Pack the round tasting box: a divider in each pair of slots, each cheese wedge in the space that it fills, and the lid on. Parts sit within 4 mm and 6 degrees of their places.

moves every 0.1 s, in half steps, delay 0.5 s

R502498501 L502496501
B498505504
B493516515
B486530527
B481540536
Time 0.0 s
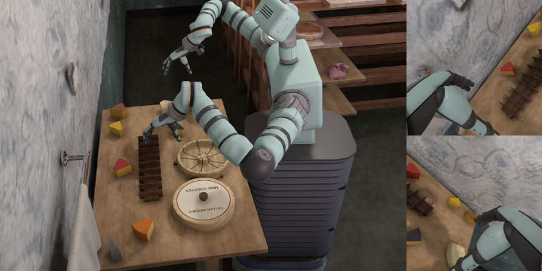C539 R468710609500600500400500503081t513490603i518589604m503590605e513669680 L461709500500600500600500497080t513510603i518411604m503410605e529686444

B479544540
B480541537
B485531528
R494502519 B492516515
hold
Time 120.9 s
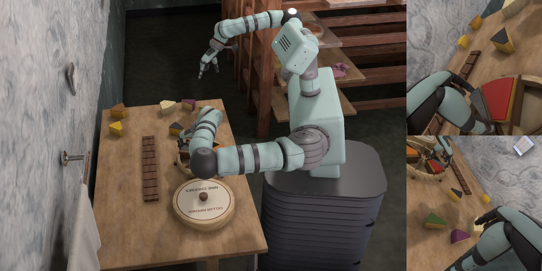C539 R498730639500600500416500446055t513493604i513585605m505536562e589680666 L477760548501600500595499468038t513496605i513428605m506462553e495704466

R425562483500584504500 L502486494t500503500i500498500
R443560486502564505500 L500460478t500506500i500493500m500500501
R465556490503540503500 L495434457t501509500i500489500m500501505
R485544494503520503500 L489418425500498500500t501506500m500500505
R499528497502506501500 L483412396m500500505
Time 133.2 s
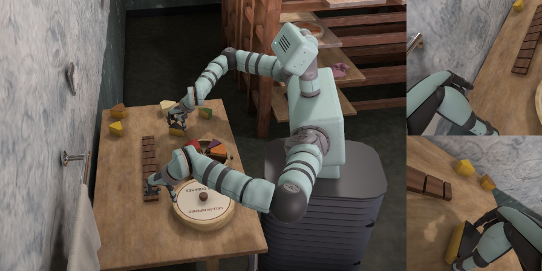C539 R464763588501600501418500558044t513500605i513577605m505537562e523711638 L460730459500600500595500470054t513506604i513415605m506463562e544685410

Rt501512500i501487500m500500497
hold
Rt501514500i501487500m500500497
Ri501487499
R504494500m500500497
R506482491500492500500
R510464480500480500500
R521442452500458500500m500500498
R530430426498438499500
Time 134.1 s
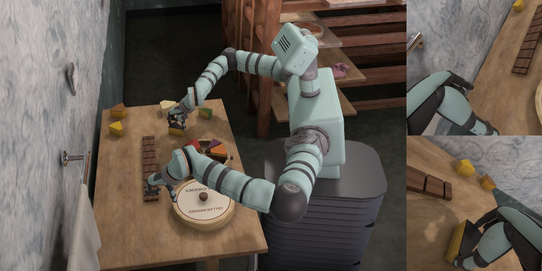C539 R464763588501600501418500558038t513504604i513572605m505537559e523711638 L460730459500600500595500470054t513506604i513415605m506463562e544685410

R534444408498424499500
R538468399500414500500m500500498
R539486397498412499500
R539496397498412499500
R539498397497412501500
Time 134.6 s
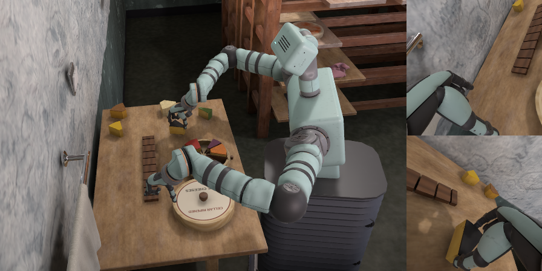C539 R466756583501600501409500543038t513504605i513572605m505537556e523708639 L460730459500600500595500470054t513506604i513415605m506463562e544685410

R539498397497412501500
R537498403498418499500e478536446
R532498414498426499500
R523500442496448499500
R514504469498472499500
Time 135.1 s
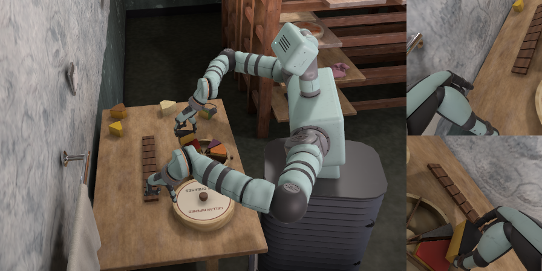C539 R476748555500600501406501466038t513504605i513572605m505537553e520712634 L460730459500600500595500470054t513506604i513415605m506463562e544685410

R509502488
hold
R504498501498500499500
R502498501
hold
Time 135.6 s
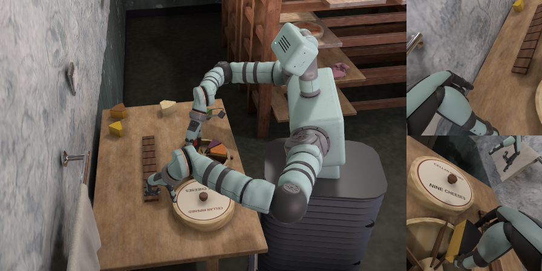C539 R484748531500600501450501413038t513504605i513572605m505537553e515719621 L460730458500600500595500470054t513506604i513415605m506463562e544685410

hold
R504502506499500502500
R505508509
R504510506499500502500
R503512503
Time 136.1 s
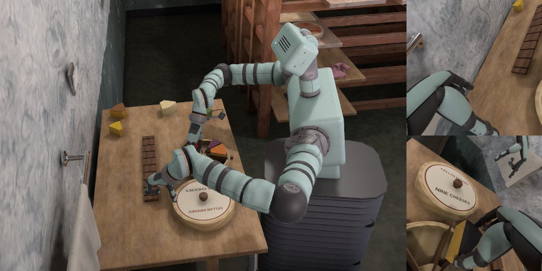C539 R485749529500600500455500411038t513504605i513572605m505537553e515720620 L460730459500600500595500470054t513506604i513415605m506463562e544685410

R504514501
R504514501
R502506501
hold
hold
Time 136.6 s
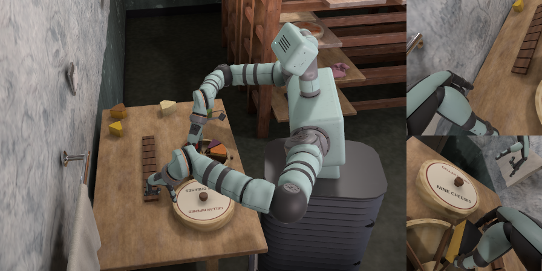C539 R485751530499600500455499411038t513504605i513572605m505537553e515721621 L460730459500600500595500470054t513506604i513415605m506463562e544685410

R504506501
R503516503
R501518503
R502516501
R504514501
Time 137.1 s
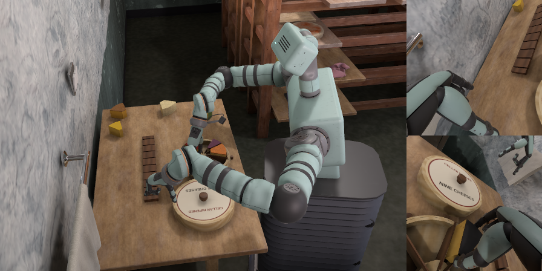C539 R485754530499600500455499411038t513504605i513572605m505537553e516724621 L460730459500600500595500470054t513506604i513415605m506463562e544685410

R503510503
hold
hold
R502496501
hold
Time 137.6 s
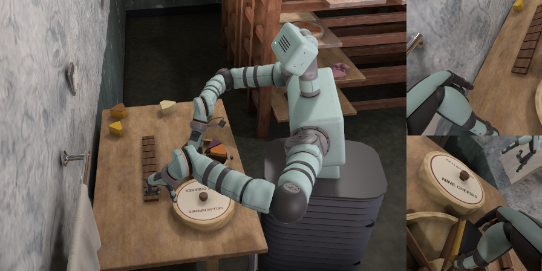C539 R485759530499600500455499411038t513504605i513572605m505537553e517727621 L460730459500600500595500470054t513506604i513415605m506463562e544685410

Rt500511500i500491500m500501500
R502498501t500504500i500497500
Rt500499500i500501500m500499500
Rt500498500i500501500m500499500
Rt500498500i500501500
R503492503t500497500i500502500
R503482503t499494500i500507500m500500501
R502456501t499490499i500511500m500500505
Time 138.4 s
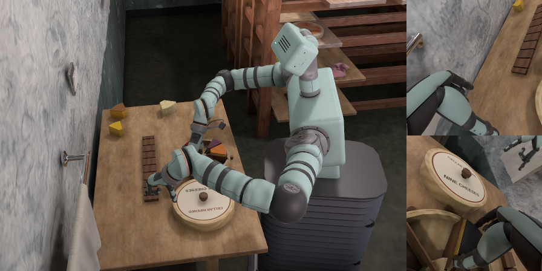C539 R485761530499600500455499411039t513504605i513573605m505538553e517728621 L460730459500600500595500470054t513506604i513415605m506463562e544685410

R502434501t499494500
R504436501t500497500m500500505
R504452501m500500505
R501474503
R501490503
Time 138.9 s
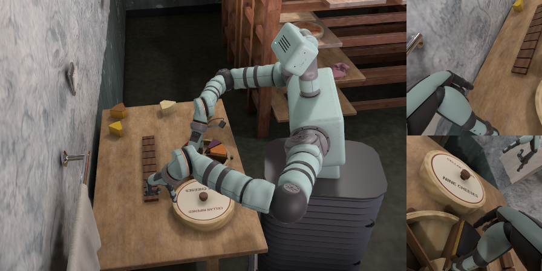C539 R485758530499600500455499411047t513498605i513579605m505537554e517727621 L460730459500600500595500470054t513506604i513415605m506463562e544685410

Rm500500501
hold
hold
B499495505
B498487514
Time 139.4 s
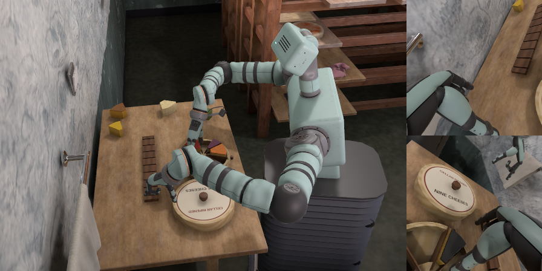C539 R485746530499600500455499411055t513493604i513586605m505536561e515718621 L460730459500600500595500470054t513506604i513415605m506463562e544685410

B497477525
B496468535
B495460544
B494453551
B494446558
B494441564
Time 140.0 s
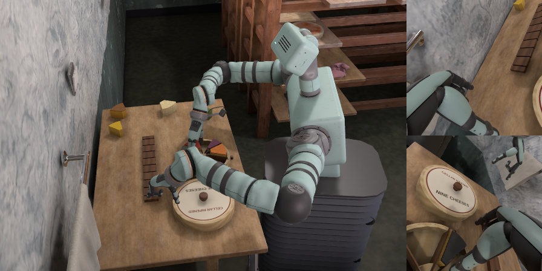C539 R486746530499600500457500410055t513493604i513586605m505536562e514718622 L463731457500600500596500473054t513506604i513415605m506463562e547685411

B493437568
B493435571
B494434572
B494433572
B493435570
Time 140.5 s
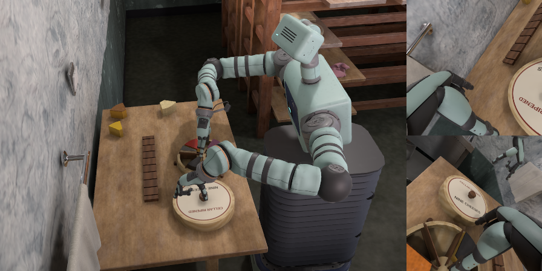C539 R494746534499600500476499403055t513493604i513586605m505536562e504718628 L485730458500600500600500492054t513506604i513415605m506463562e574685427

B494438567
B494442563
B494448557
B495455549
B496463541
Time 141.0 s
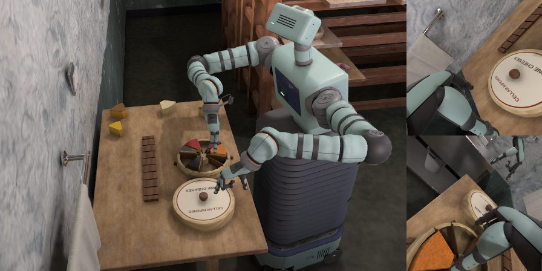C539 R503746541499600499503499400055t513493604i513586605m505536562e488718634 L516730466500600500598500519054t513506604i513415605m506463562e609685460

B496471533
B497479523
B498488512
hold
hold
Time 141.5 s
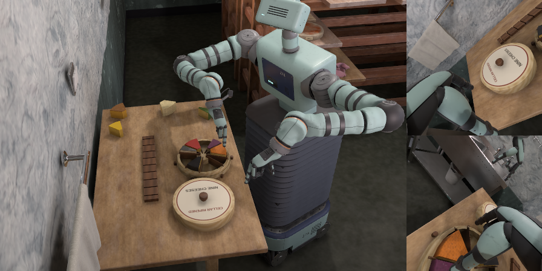C539 R509746549500600499525499403055t513493604i513585605m505536562e473718636 L538730478500600500591500540054t513506604i513415605m506463562e632685494

hold
hold
hold
hold
hold
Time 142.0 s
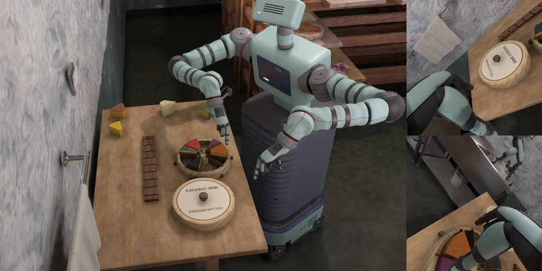C539 R511746551500600499531499405055t513493604i513585605m505536562e468718635 L543730482500600500589500546054t513506604i513415605m506463562e637685506

hold
R485498511501510498500
R464496525501522498500
R437496546500540496500
R413498562500558494500
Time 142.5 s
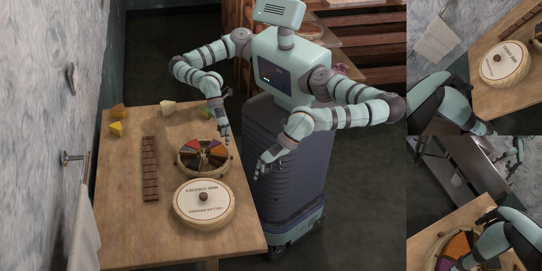C539 R511746550500600499531499405055t513493604i513585605m505536562e468718635 L543730482500600500589500546054t513506604i513415605m506463562e637685506

R399498570501566492500
R395496570499568491500
R394496572498570493500
R394498572498570493500
R391498573497570492500
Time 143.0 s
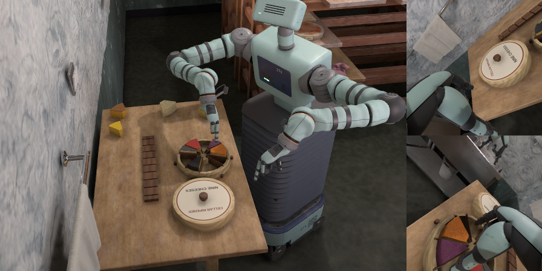C539 R500746557502600499507499400055t513493604i513586605m505536562e465716643 L543730481500600500589500546054t513506604i513415605m506463562e637685506

R391498573496570494500
R393498574495570496500
R396498573493572495500
R394496572493572497500
R394498572493570497500
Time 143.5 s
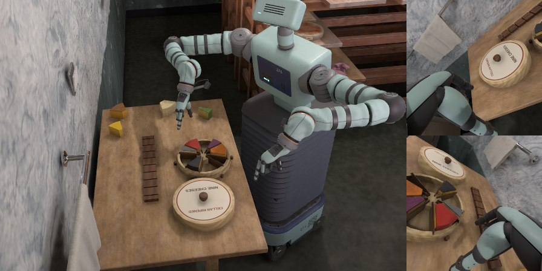C539 R471746576509599493444499417055t513493604i513585605m505536562e461711669 L544730481500600500589500546054t513506604i513415605m506463562e637685506

R394498572492570499500
R394498572494570500500
R396498573493570502500
R397500571492572503500
R400506568494570504500
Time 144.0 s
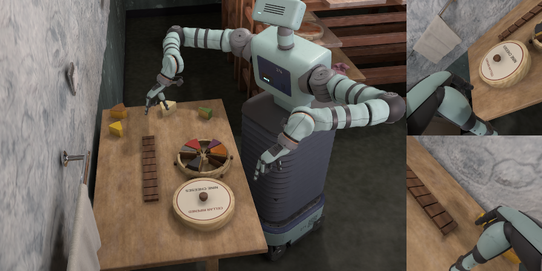C539 R441746596506598481404500470055t513493604i513585605m505536562e463706686 L543730482500600500589500546054t513506604i513415605m506463562e637685506

R408516563494562504500
R432534546496546505500
R458548529499530504500
R481544514499516502500
R496530505
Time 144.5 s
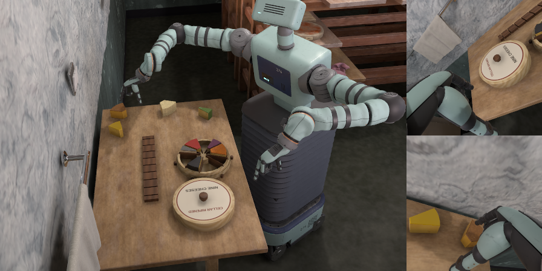C539 R411746616490596474407500537055t513493604i513585605m505536562e464704689 L543730482500600500589500546054t513506604i513415605m506463562e637685506

R502514501
hold
hold
hold
hold
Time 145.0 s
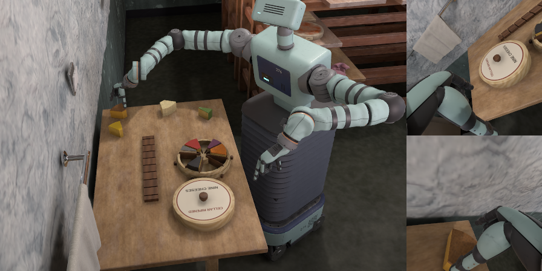C539 R398756625481595476423500564055t513493604i513585605m505536562e463709685 L543730482500600500589500546054t513506604i513415605m506463562e637685506

hold
R504496501
hold
R502496501
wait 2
R504512501t500503500i500497500
R506524502t500505500i500495500
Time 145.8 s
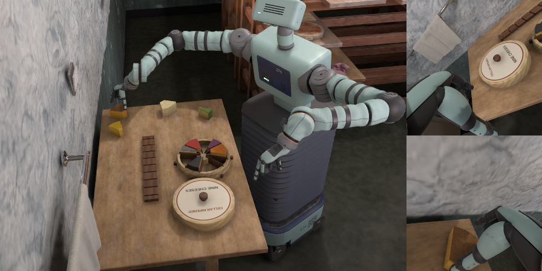C539 R398758624480595476423500564055t513493604i513585605m505536562e463710685 L543730482500600500589500546054t513506604i513415605m506463562e637685506

R504520501i500495500
R501512503t500504500i500495500
Rt500504500i500494500
Rt500505500i500494500
Ri500495500
R502498501t500505500i500494500
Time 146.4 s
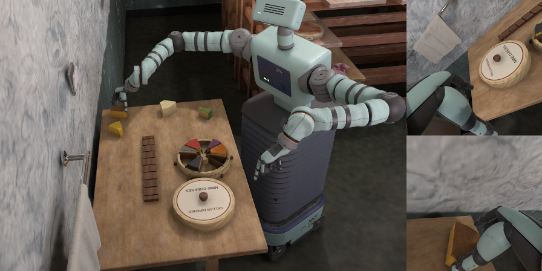C539 R398761624480595477423500564049t513497605i513581605m505536562e463712684 L543730482500600500589500546054t513506604i513415605m506463562e637685506

Rt500499500i500495500
Rt500503500
Rt500509500i500492500m500500498
Rt501515500i501489500m500500497
hold
Rt500514500i501487499m500500497
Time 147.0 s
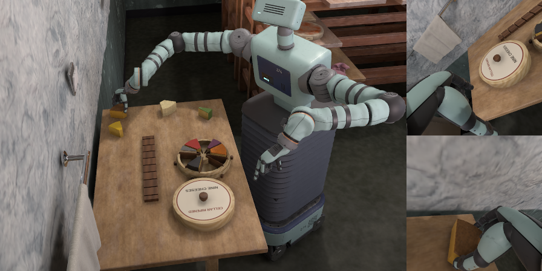C539 R398763624480595476423500564040t513503604i513573605m505536562e463713684 L543730482500600500589500546054t513506604i513415605m506463562e637685506

R502494501i501486499m500500497
R509480495500496500500
R520464482499492502500m500500497
R543442457499486502500
R566428431500476500500
R581444416501470498500t502514500m500501498
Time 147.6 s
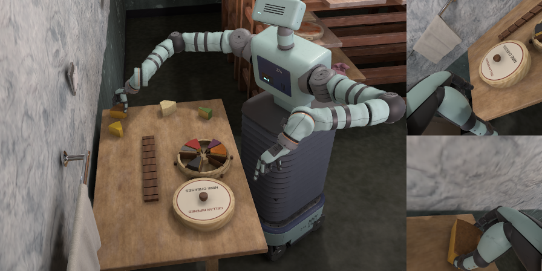C539 R398763624480595477423500564038t513504605i513572605m505536559e463713684 L543730482500600500589500546054t513506604i513415605m506463562e637685506

R587466410499468497500
R589484406498468499500
R589494406500468500500
R589496406500466500500 L501496503
R589494406498466499500e498506435
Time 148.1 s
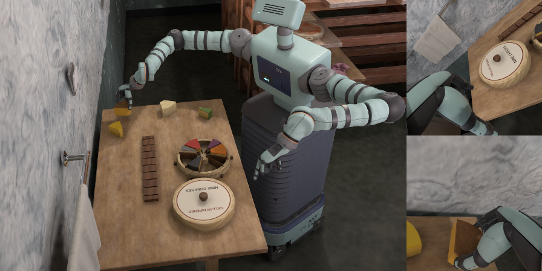C539 R407752615483595474416499554038t512504605i513571605m505536555e463709683 L543730482500600500589500546054t513506604i513415605m506463562e637685506

R588496408499468497500
R590496409500468500500
R588496408500466500500
R588496408498466499500
R587496410498468499500
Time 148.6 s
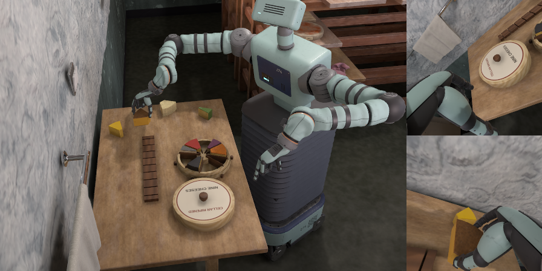C539 R431748588491595470403499526038t513504605i513571605m505537553e461710671 L543730482500600500589500546054t513506604i513415605m506463562e637685506

R585496411498468499500
R581496416498470499500
R572498427498472499500
R550500451498480499500
R525502475498490499500
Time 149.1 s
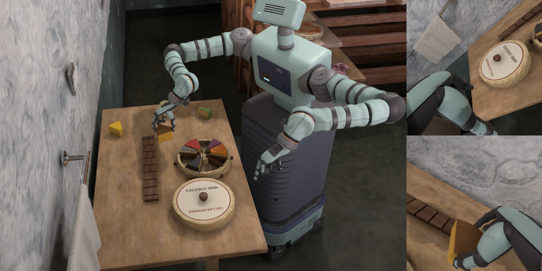C539 R456748562501595470400500495038t513504605i513571605m505537553e463712650 L543730482500600500589500546054t513506604i513415605m506463562e637685506

R509500493
hold
hold
hold
hold
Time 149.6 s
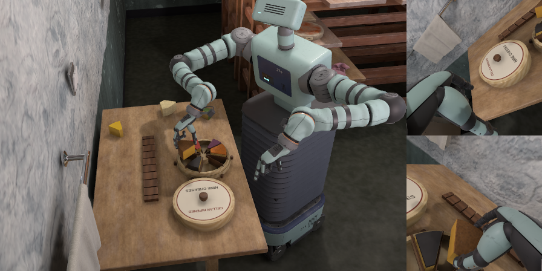C539 R476749540509595471405500469038t513504605i513571605m505537553e470715631 L544730481500600500589500546054t513506604i513415605m506463562e637685506

hold
R499496504
R498496506
hold
hold
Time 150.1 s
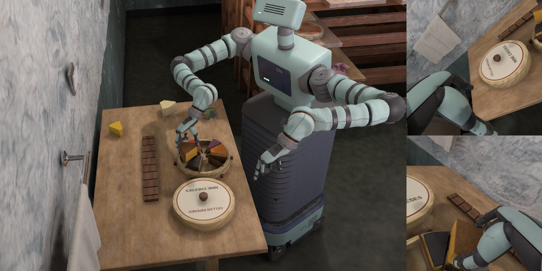C539 R477749539510595471405500468038t513504605i513571605m505537553e471715630 L543730482500600500589500546054t513506604i513415605m506463562e637685506

hold
R503502503
R502508505
R502510505
R500512504
R501514503
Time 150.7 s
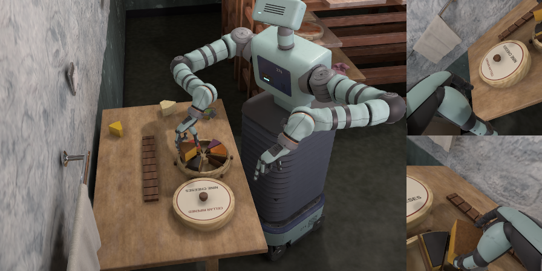C539 R477749539510595471405500468038t513504605i513571605m505537553e470715631 L543730482500600500589500546054t513506604i513415605m506463562e637685506

R501512503
R501506503
hold
hold
hold
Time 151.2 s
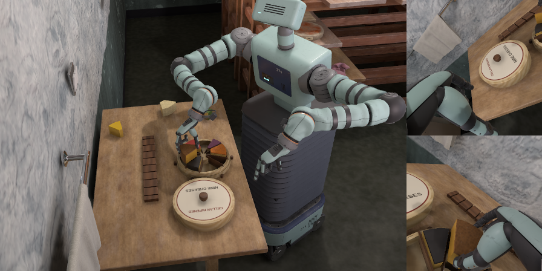C539 R477752539510595471405500468038t513504605i513571605m505537553e470717631 L543730482500600500589500546054t513506604i513415605m506463562e637685506

R500504504
R500514504
R501518503
R501516503
R501512503t500514499m500501499
